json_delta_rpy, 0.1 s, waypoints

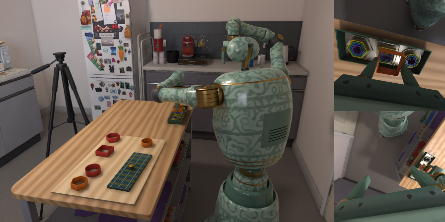R 388 -140 394, 0 0 -100, 0 100 0, 110. L 574 136 77, 0 0 -100, -76 65 0, 60. Base. Camera -877 953 695, 83 -42 -36, -46 -89 -2

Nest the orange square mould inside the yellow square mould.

{"right": {"position": {"x": -0.5, "y": 0.2, "z": 0.0}, "rotation": {"roll": -0.1, "pitch": -0.2, "yaw": 0.0}}, "left": {"position": {"x": 3.7, "y": -6.8, "z": -1.2}, "rotation": {"roll": -0.3, "pitch": -0.4, "yaw": 0.0}, "grip": 0.51}, "base": {"forward": 0.2, "left": -0.4, "turn_left": 0.0}}
